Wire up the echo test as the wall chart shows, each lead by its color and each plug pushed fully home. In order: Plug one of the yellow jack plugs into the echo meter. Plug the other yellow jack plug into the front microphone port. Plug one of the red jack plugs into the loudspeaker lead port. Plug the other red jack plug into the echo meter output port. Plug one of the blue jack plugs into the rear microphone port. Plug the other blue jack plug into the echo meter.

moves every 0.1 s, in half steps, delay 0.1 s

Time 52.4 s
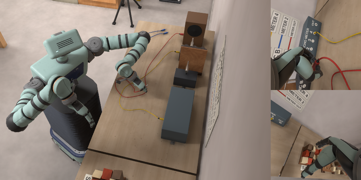C552 R442759417500600500577500436080t513490603i518589604m503590605e365758414 L508825508527593525427503568005t514474590i515450591m505463555e509787581

hold
hold
hold
L498498480500510500500
L499498457500522500500
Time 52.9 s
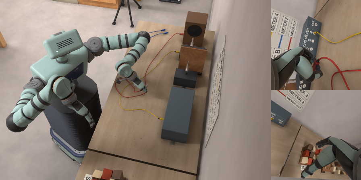C552 R442759417500600500577500436080t513490603i518589604m503590605e365758414 L508824507528593525427503569005t514474590i515450591m505463555e509787581

L497498441500530500500
L498500432500534500500t500497499i500504498
L500498429500536500500t500496499i501505498m500500499
L500498429500538500500m500500498
L498498428500538500500t501495498i501505497
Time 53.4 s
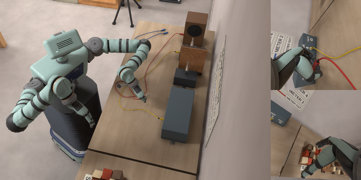C552 R442759417500600500577500436080t513490603i518589604m503590605e365758414 L508825489534593517451502587004t514474590i515451591m506463555e510794572

L498500428500538500500t501494497i501506497
L499500426498538499500m500499499
L499498426498538499500t501493498
L501498427500538500500
L502502428500540500500
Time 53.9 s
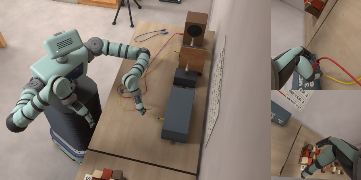C552 R442759417500600500577500436080t513490603i518589604m503590605e365758414 L508825468537593506485500599004t514473590i515451591m505462553e508801559

L510508431497540501500
L522516436497536501500
L537528448498532499500
L547536463498528499500
L542532479498518499500
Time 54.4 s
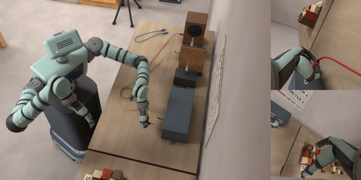C552 R441759417500600500577500436080t513490603i518589604m503590605e365758414 L515831450537593494518499598004t514473590i515451591m505462553e504806547

L531522491498510499500
L514510500
L503500502
Lt501495498i501506498
Lt500497499i500504499
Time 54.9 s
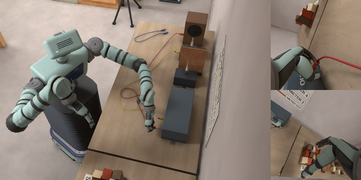C552 R441759417500600500577500436080t513490603i518589604m503590605e365757414 L520836448536593491525500597004t514473590i515451591m505462553e503809545

L499498502i500503499m500501501
L503498502t500497499m500501502
L510498504
L512496500
L512496500
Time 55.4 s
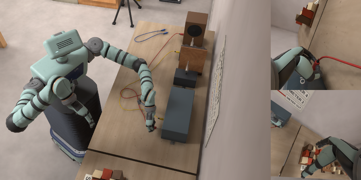C552 R441759417500600500577500436080t513490603i518589604m503590605e365758414 L522836448536593491525500597004t514474590i515451592m505463554e503809545

L510496499
L510496499
L507496500
hold
hold
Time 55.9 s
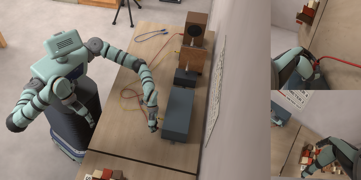C552 R441759417500600500577500436080t513490603i518589604m503590605e365758414 L525836447536593491525500597004t514474590i515451592m505463555e502809543

Li501505498m500500501
Lt501493497i502507496
Lt501491496i502509495m500500499
L501498503498502499500
L503496502499504497500t501491496i501509495
L504496500499504497500m500499499
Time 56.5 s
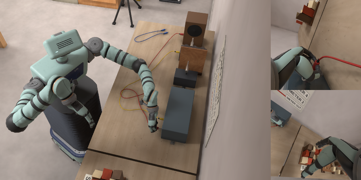C552 R441759417500600500577500436080t513490603i518589604m503590605e365758414 L525836447537593490525500597004t514473590i516451591m505463554e502809543

L507496500499504497500t501489495i502511494
L507498500500504500500t501487494i502512493
L509498501500504500500t501485493i503514491m500500499
L510498504t501484492i503516490
L508496503500504500500t501482491i502517489
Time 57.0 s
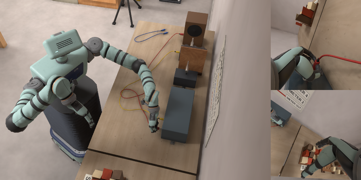C552 R441759417500600500577500436080t513490603i518589604m503590605e365758414 L526836446537592489529500596003t516473589i516451591m505462553e502809542

L508496503t501481490i503518488
L508498503500502500500
L508498503498504499500t501482490
L511498502
L513498501500502500500
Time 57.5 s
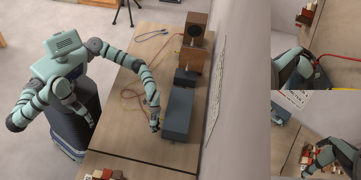C552 R441759417500600500577500436080t513490603i518589604m503590605e365758414 L527836446537592487532500595003t516472590i516451591m506462553e502809542

L513498501500502500500
L512498503500502500500
L515500502
L518500502
L513498501500500500500
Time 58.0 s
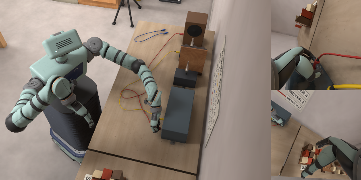C552 R441759417500600500577500436080t513490603i518589604m503590605e365758414 L528836446537592486534500594003t517472589i516451591m506462553e501808541

L512498503
L512498503
L511498502
L511498502
L513498501
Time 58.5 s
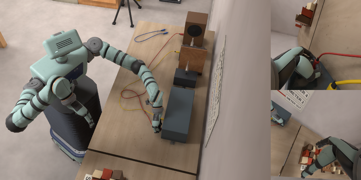C552 R441759417500600500577500436080t513490603i518589604m503590605e365758414 L531836445537592486534500594002t517472589i516451591m506462553e501808540

L515498502
hold
hold
hold
L510498504t499491496i501510495
L507498504t500500501i500501500
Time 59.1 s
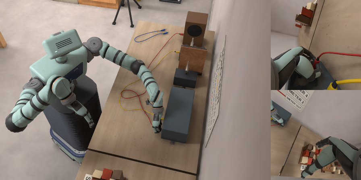C552 R441759417500600500577500436080t513490603i518589604m503590605e366758414 L531836445537592486535500594002t518471589i516451591m506462553e501808539

L506498506t500501500i500499500
L503498507t500502500i501499500
L497496505t500503500i501499499
L491492506t499503501i500499499
L478478509500498500500t498507501i499492499m500501504
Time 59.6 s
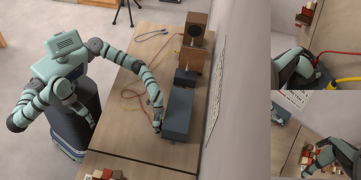C552 R442759417500600500577500436080t513490603i518589604m503590605e365758414 L532836445537592487534500594005t518473589i516449592m506462553e501808540

L462462512499494502500t497505501i498492499m500502506
L447450516499492502500m500501507
L434444518499490502500i499498500m500500505
L423452520498486503500i500501500m500499504
L412464523498484503500t499500500
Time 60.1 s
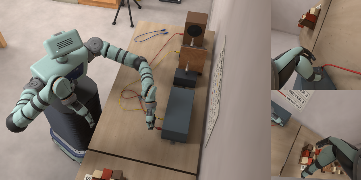C552 R441759417500600500577500436080t513490603i518589604m503590605e365757414 L520826449538592488528501596015t515479590i514440591m506464560e504805545

L407474524498484503500
L410480524498484503500m500500501
L423486520500486504500
L443490516501490503500
L468494510501494503500
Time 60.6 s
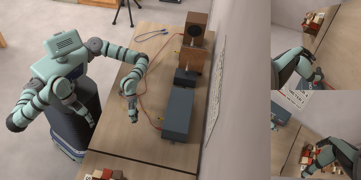C552 R441759417500600500577500436080t513490603i518589604m503590605e365758414 L497820455537592491513504599015t514479590i514441591m505463562e506801548

hold
L497496501500500500500
L499496502
B500500501
B501501507
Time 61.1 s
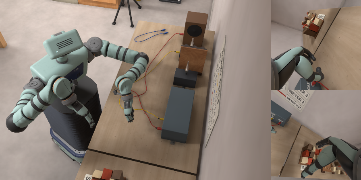C552 R442759417500600500577500436080t513490603i518589604m503590605e365758414 L493820456537593492511504599015t514479590i514441591m505463562e505800548

B501502520
B502503534
B503505546
B504506556
B504507565
